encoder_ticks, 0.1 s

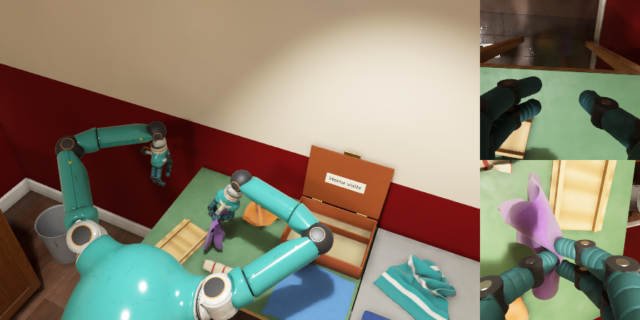R joints 130 73 -71 120 116 -72 -12, 430 -51 159, 0 41 -91, 0 91 41, 0, tips 0 -11 145, 12 3 146, -12 3 147. L joints 148 78 -102 101 -66 87 49, 524 236 146, 1 0 -100, 100 0 1, 34, tips 0 26 146, 12 -24 147, -12 -25 147. Torso joints 298. Base. Camera -461 -559 1336, 68 32 -66, 43 -90 0
3523,2875,1243,3414,3365,1233,1912,0,0,-11,145,12,3,146,-12,3,147,3731,2940,888,3197,1293,3038,2608,34,0,26,146,12,-24,147,-12,-25,147,298,0,0,2048

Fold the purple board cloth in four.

3522,2910,1248,3419,3375,1187,1886,0,0,5,137,12,-9,140,-12,-12,139,3731,2941,888,3197,1293,3038,2608,34,0,26,145,12,-25,147,-12,-26,147,299,0,0,2048
